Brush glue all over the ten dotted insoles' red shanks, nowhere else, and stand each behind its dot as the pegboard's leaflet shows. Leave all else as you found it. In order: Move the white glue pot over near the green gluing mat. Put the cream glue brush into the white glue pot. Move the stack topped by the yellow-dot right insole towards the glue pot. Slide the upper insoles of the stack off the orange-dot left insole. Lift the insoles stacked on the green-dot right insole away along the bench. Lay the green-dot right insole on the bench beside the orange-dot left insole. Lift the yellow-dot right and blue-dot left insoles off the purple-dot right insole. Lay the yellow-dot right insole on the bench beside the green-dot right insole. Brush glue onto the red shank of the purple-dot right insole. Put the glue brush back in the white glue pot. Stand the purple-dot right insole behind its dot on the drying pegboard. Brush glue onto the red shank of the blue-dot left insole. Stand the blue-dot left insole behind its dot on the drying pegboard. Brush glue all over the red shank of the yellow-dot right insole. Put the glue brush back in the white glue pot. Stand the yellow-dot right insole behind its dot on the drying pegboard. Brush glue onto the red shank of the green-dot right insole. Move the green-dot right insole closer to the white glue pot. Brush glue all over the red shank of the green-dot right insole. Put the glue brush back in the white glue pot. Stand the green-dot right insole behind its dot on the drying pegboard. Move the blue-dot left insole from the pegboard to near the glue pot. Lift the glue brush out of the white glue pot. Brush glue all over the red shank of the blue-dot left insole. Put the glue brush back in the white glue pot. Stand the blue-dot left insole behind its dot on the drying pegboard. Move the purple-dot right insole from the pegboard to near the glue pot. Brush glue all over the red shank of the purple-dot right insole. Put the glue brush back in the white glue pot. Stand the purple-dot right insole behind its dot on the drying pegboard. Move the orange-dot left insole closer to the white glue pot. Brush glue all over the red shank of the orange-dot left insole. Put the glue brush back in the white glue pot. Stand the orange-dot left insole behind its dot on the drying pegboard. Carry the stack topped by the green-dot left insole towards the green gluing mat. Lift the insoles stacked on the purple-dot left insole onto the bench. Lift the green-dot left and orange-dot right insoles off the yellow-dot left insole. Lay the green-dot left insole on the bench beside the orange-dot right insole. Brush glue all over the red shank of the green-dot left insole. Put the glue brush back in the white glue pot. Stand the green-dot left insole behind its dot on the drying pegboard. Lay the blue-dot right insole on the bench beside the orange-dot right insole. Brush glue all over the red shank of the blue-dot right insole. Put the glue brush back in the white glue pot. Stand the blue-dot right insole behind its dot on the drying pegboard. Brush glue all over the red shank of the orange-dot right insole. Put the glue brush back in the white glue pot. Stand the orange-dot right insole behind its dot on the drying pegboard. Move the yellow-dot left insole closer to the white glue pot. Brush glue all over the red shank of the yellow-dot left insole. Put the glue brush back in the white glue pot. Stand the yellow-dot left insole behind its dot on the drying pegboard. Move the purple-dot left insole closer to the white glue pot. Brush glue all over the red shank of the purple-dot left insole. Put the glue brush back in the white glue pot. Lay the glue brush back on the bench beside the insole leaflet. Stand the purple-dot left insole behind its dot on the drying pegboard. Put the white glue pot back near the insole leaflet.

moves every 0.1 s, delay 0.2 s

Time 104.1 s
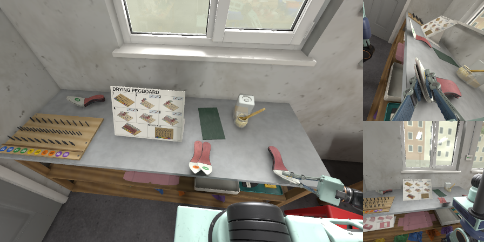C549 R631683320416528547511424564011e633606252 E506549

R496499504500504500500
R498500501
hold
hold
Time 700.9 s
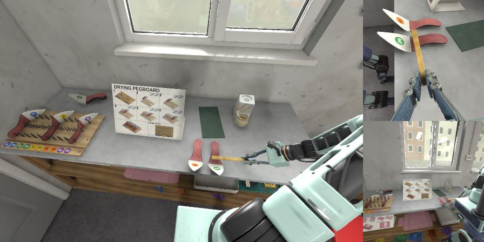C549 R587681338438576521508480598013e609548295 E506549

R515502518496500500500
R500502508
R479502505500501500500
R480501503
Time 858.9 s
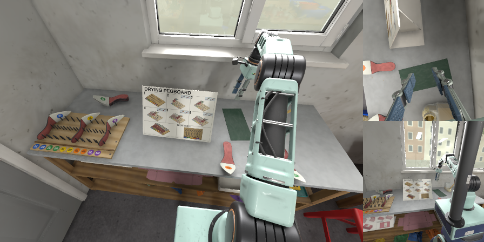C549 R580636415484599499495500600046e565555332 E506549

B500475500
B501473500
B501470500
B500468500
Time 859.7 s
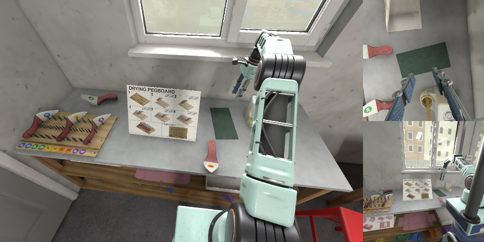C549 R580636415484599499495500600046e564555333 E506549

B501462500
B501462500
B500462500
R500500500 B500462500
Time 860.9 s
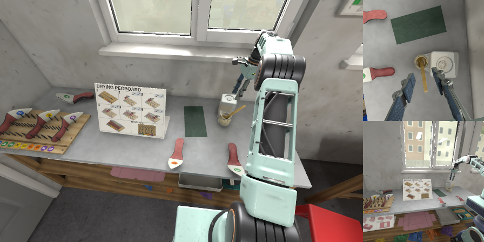C549 R580636415484599499495500600046e566555332 E506549

B500480500
B500484500
B500488500
B500491500
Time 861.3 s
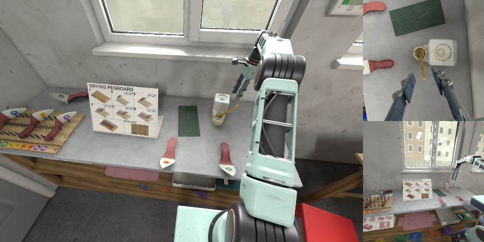C549 R580636415484599499495500600046e565555332 E506549

B500494500
hold
hold
hold
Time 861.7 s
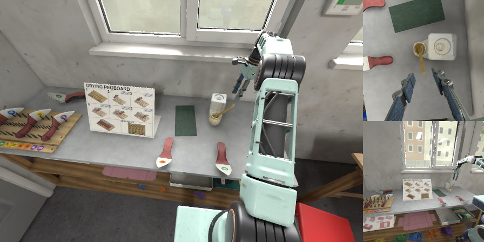C549 R580636415484599499495500600046e564555332 E506549

R500507500499501500490
R501515499498502500500
R501524499497503500500
R500527499497504500500
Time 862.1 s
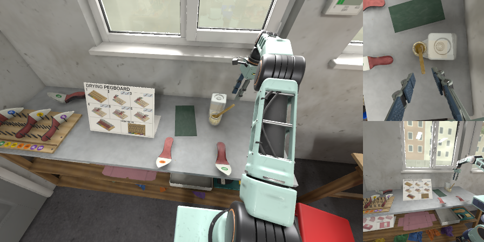C549 R580636415484599499496500600046e565556333 E506549

R499526500498503500500
R499522500
R498520499499500499500
R497520499
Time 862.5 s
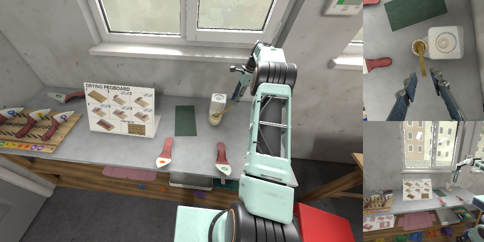C549 R580648414484599495501505600036e565562335 E506549

R497517500500500500500
R498513499
R499508499
hold
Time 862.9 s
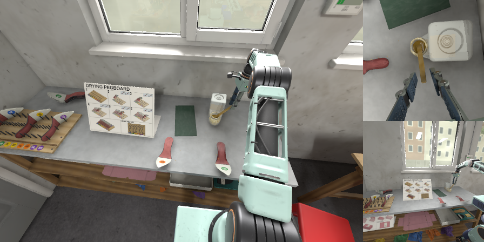C549 R579656414484599494501506600036e564565337 E506549

hold
R500499500500500500474
R500500500
hold
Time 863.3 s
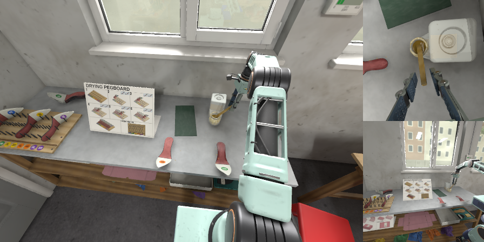C549 R579658414484599495501506600036e564565337 E506549

hold
hold
hold
hold
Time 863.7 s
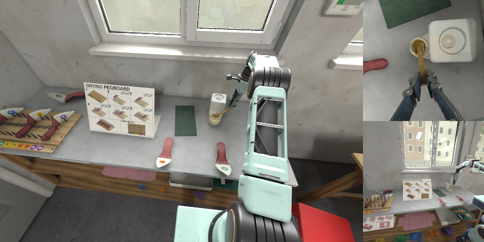C549 R579658414484599495501506600013e564565337 E506549

R500500500500500500496
hold
hold
hold
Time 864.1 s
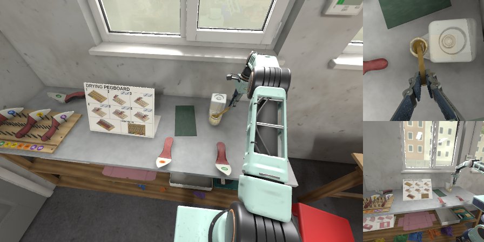C549 R579658414484599495501506600013e564565337 E506549

hold
R496495500501499496500
R492491500502498492500
R489487500502498490500
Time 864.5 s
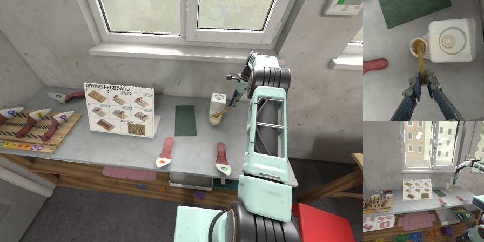C549 R579658414484599495501506600013e564565337 E506549

R489486500502498489500
R489485500502497489500
R489485500502497489500
R490483500501498489500
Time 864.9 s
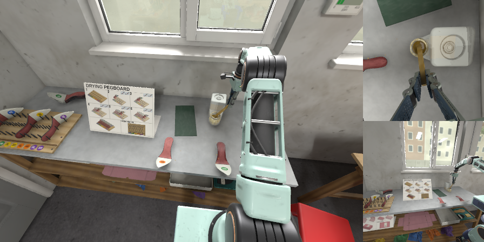C549 R575653414498600498498502600013e555555334 E506549

R492481500501499490500
R494477500500499491500
R496475500500500492500
R497481499500500494500
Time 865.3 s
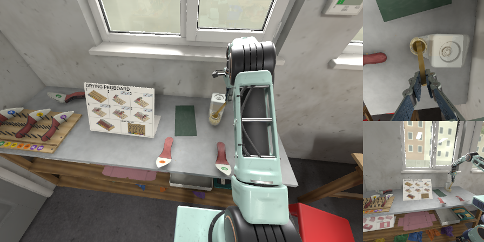C549 R571646414515599501495500600013e544548331 E506549

R498489499500500496500
R499494500
R499497501500500499500
R499498500
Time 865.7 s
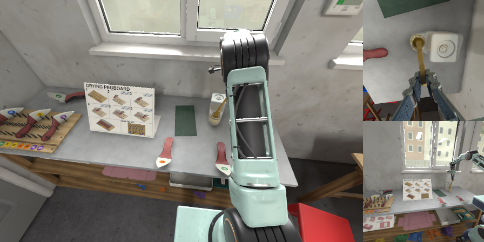C549 R569638414524597501495500600013e539544329 E506549

R498498500
R499498500500500499500
R499498500
R499498500
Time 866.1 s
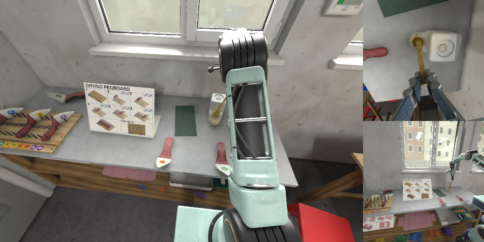C549 R569636414525597502495500600013e538544329 E506549

R499498500
R499498500500500499500
R498498500
R499498499
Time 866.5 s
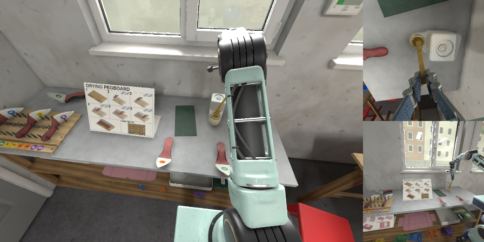C549 R568635414526597502495500600013e537544329 E506549

R500498499
R499497500500500499500
hold
R499498500
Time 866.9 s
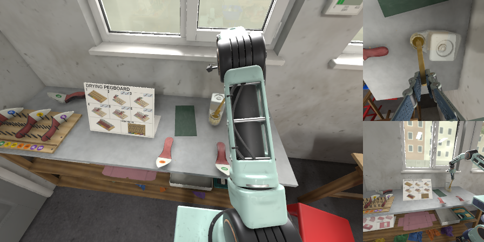C549 R568635413527596502495500600013e537543328 E506549

R499498500
R499497500500500499500
R499497500
R499498500
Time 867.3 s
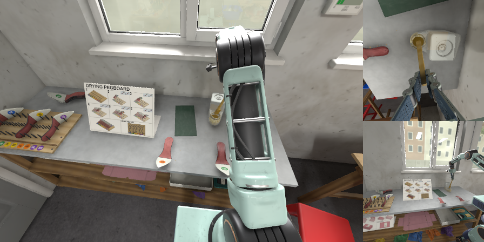C549 R567634413527596501495500600013e536543328 E506549

R499498500
R499498500500500499500
R499497500
R499498500
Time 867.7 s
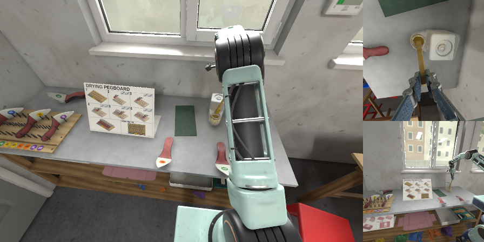C549 R567633413528596502495500600013e535543328 E506549

R499498500
R499498500500500499500
R499497500
R499498500
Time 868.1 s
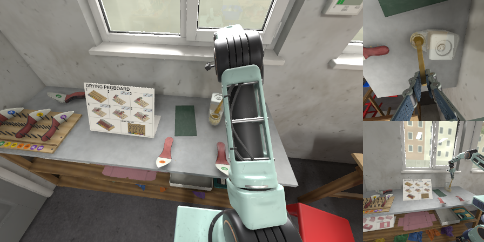C549 R567632413529596502495500600013e535543328 E506549

R499498500
R499498500500500499500
R498497500
R498496500
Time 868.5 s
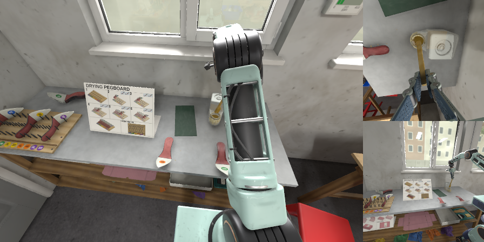C549 R566631413530595502495500600013e534543327 E506549

R500495498
R505496490500501506500
R510500480501501512500
R515506473502501516500
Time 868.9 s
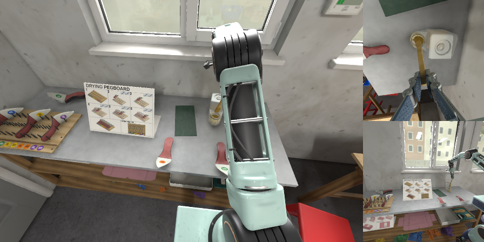C549 R566629413531595502495500600013e534542327 E506549

R516513470502501519500
R516518470501502519500
R516520470500502519500
R516521469500501519500
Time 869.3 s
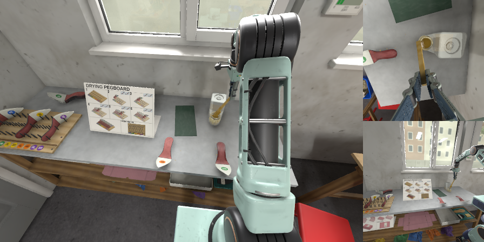C549 R571632403509599503497497600013e545532320 E506549

R516521469501501519500
R516522470501501519500
R516525470501501519500
R516527470500502519500
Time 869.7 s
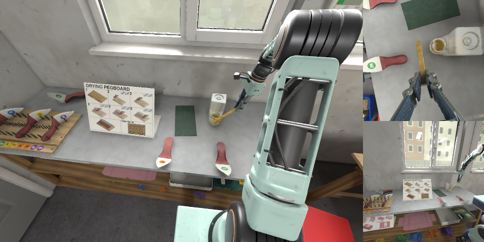C549 R578641389481598504500496600013e561530315 E506549

R516528469500502519500
R516529469500501519500
R516530469500501518500
R516532469500501518500
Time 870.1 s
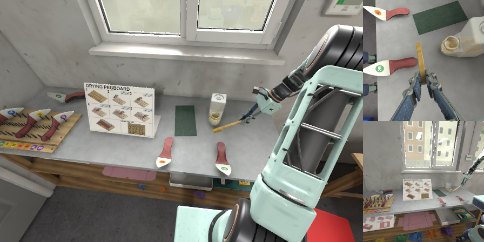C549 R586652376454589506504496600013e580537313 E506549

R516533470500501519500
R516535469500501519500
R516535471500501517500
R511528477499501513500
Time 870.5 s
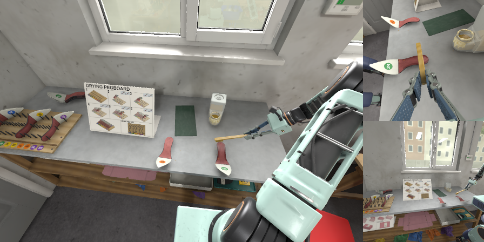C549 R593666363431572506507498600013e599553312 E506549

R507520485499500509500
R503511493
hold
R500500500
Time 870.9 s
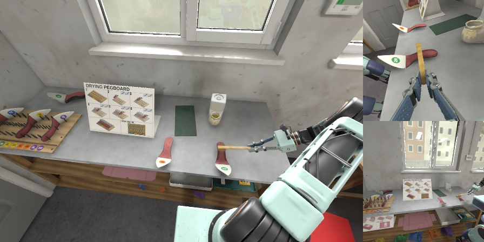C549 R598678353417555506508500600013e612574309 E506549

hold
R500500499501500500500
R498502493503500500500
R496504486506500500500
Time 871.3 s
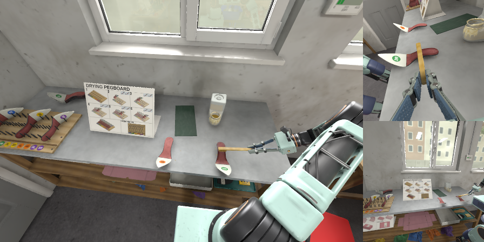C549 R599679352417555506508500600013e612575309 E506549

R493507476511500499500
R491509469514499499500
R493508472512499499500
R495507481508499500500
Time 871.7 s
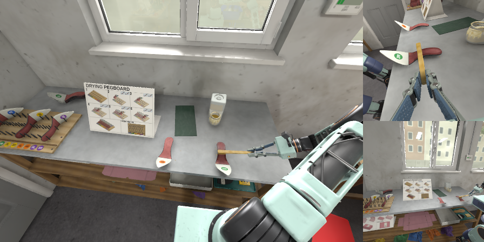C549 R597681346417555512508490599013e615571304 E506549

R498512491504499500500
R498517497
R488513501
R480506503
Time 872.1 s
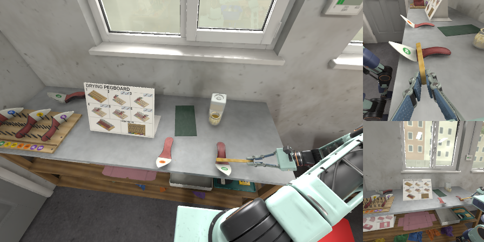C549 R595685338417553518507477597013e619571297 E506549

R485501502500501498500
R498500500500501498500
R512500498
R522500497500500499500
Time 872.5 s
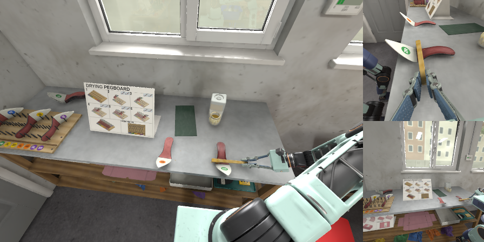C549 R589689338417553518507477597013e618571299 E506549

R526500497
R523500498
R504499500
R483498502500500501500
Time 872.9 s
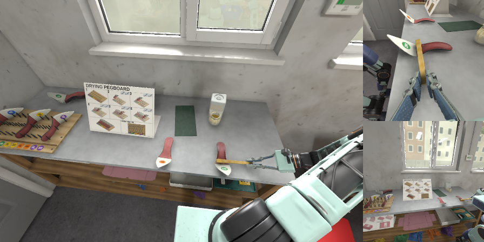C549 R597688337419555519507476597013e620573297 E506549

R473499503
R474501503
R486501502500500499500
R499501500500500498500
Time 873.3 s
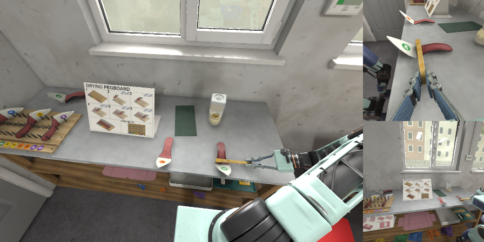C549 R594688337418555519507476597013e619571298 E506549

R512500498
R521500498
R525500497
R523500497
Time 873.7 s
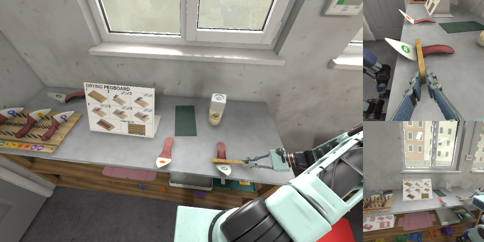C549 R591688338419556519507476597013e618570298 E506549

R504499500
R483498502
R473499503
R474500503
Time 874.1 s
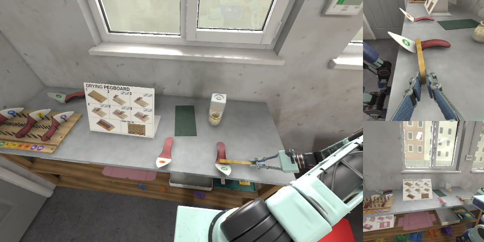C549 R598688337419556519507476597013e619573297 E506549

R485501501
R498501500500500499500
R513500499
R522500498
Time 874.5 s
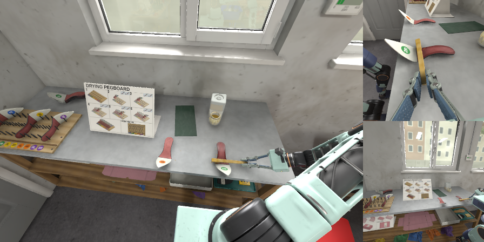C549 R589688338420556519507476597013e618569298 E506549

R526500497500500499500
R523500497
R503499500
R483498502500500501500
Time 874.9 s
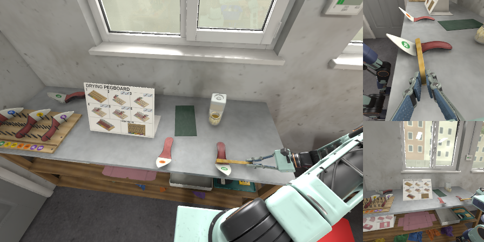C549 R597688337420557519506476597013e619571297 E506549

R473499503
R474501503
R485501502500500499500
R499501500
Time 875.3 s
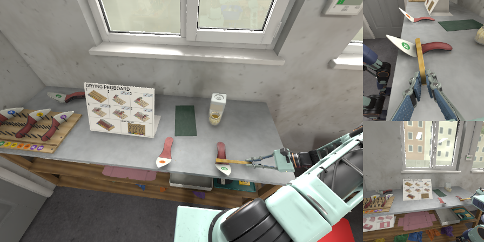C549 R593688338420557519506476597013e618569298 E506549

R512500498500501499500
R521500497
R525500497
R523500498
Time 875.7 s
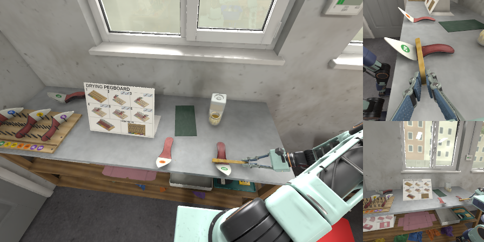C549 R591688338421558520507476597013e618568298 E506549

R504499500
R483498502
R473499503
R474501503
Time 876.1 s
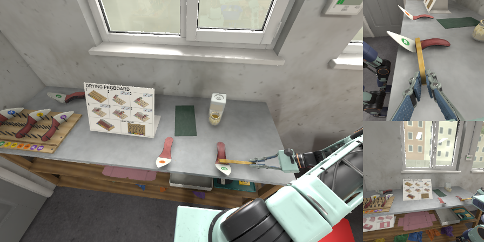C549 R598688337421558520507476597013e619570297 E506549

R485502501
R499501500499500499500
R512500499
R521500498500500499500
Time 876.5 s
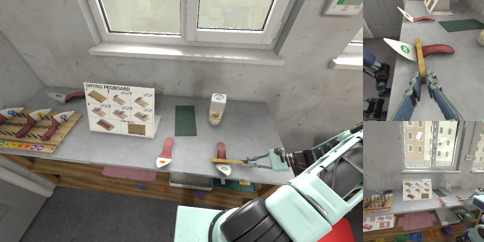C549 R589688338421559520507476597013e617567298 E506549

R526500497
R523500497
R504499500
R483498502
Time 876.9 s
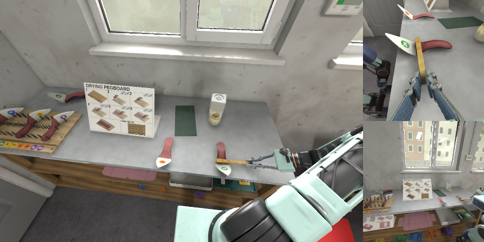C549 R596688337422560520507477597013e618569298 E506549

R473498503
R474500503
R486502501
R499501500500500499500
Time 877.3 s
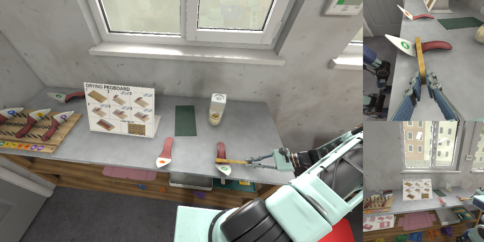C549 R592688338422560520507477597013e617567298 E506549

R512500499
R521500498
R525500497
R523500498
